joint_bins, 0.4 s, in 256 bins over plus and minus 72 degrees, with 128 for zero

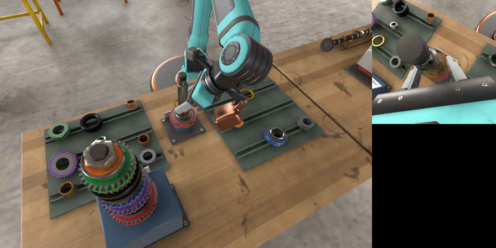R joints 16 10 89 -33 96 -64, 651 -292 122, -39 -46 -80, -76 64 0, 55. Camera 1014 -424 559, -54 21 -82, 34 94 1

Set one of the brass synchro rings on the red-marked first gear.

127 130 133 125 126 132 117
